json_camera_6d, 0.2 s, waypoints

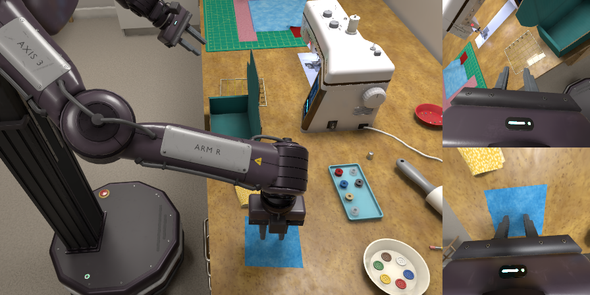R 114 194 772, 3 69 72, 100 1 -5, 30. L -67 -311 1056, 72 45 53, -44 89 -14, 30. Base. Camera 1484, -3 -69 -72
{"right": {"position": [0.114, 0.194, 0.772], "rotation": [0.039, -0.724, 0.689, 0.999, 0.011, -0.046], "gripper": 0.030}, "left": {"position": [-0.067, -0.311, 1.056], "rotation": [0.529, 0.131, -0.838, -0.443, 0.885, -0.141], "gripper": 0.030}, "base": [0.000, 0.000, 0.000]}

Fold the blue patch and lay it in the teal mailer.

{"right": {"position": [0.115, 0.204, 0.782], "rotation": [0.040, -0.723, 0.690, 0.999, 0.008, -0.049], "gripper": 0.030}, "left": {"position": [-0.067, -0.311, 1.056], "rotation": [0.529, 0.131, -0.839, -0.442, 0.886, -0.141], "gripper": 0.030}, "base": [0.000, 0.000, 0.000]}
